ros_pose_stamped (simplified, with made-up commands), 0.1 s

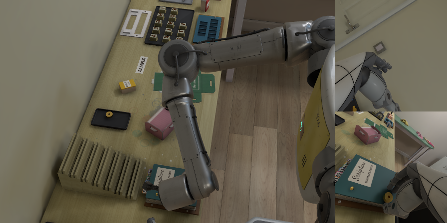R 402 34 53, 0 0 -100, -30 -95 0, 35, tips 15 27 134, 24 78 136, 6 78 136, -11 43 71. L 486 331 371, 79 -60 12, -61 -79 -2, 104, tips 9 10 133, 25 -112 135, 6 -113 135, -11 -113 131. Base. Camera 360 665 1176, 10 -64 -76, -98 -17 1
right_pose: {position: {x: 0.4023, y: 0.0338, z: 0.0526}, orientation: {x: 0.988, y: -0.154, z: -0.002, w: 0.000}}
right_gripper: {position: 0.0349}
right_thumb: {thumb_x: 0.0147, thumb_y: 0.0269, thumb_z: 0.1340}
right_index: {index_x: 0.0242, index_y: 0.0782, index_z: 0.1358}
right_middle: {middle_x: 0.0057, middle_y: 0.0780, middle_z: 0.1359}
right_ring: {ring_x: -0.0107, ring_y: 0.0434, ring_z: 0.0713}
left_pose: {position: {x: 0.4862, y: 0.3313, z: 0.3708}, orientation: {x: 0.625, y: -0.217, z: 0.712, w: 0.235}}
left_gripper: {position: 0.1037}
left_thumb: {thumb_x: 0.0088, thumb_y: 0.0099, thumb_z: 0.1331}
left_index: {index_x: 0.0249, index_y: -0.1125, index_z: 0.1348}
left_middle: {middle_x: 0.0065, middle_y: -0.1125, middle_z: 0.1353}
left_ring: {ring_x: -0.0114, ring_y: -0.1132, ring_z: 0.1313}
base: {forward: 0.0000, left: 0.0000, turn_left: 0.000}

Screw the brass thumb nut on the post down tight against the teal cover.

right_pose: {position: {x: 0.4012, y: 0.0344, z: 0.0569}, orientation: {x: 0.999, y: 0.033, z: -0.003, w: 0.001}}
right_gripper: {position: 0.0312}
right_thumb: {thumb_x: 0.0145, thumb_y: 0.0269, thumb_z: 0.1340}
right_index: {index_x: 0.0250, index_y: 0.0749, index_z: 0.1354}
right_middle: {middle_x: 0.0067, middle_y: 0.0740, middle_z: 0.1349}
right_ring: {ring_x: -0.0107, ring_y: 0.0434, ring_z: 0.0715}
left_pose: {position: {x: 0.4860, y: 0.3316, z: 0.3708}, orientation: {x: 0.625, y: -0.218, z: 0.712, w: 0.235}}
base: {forward: 0.0001, left: -0.0001, turn_left: 0.000}
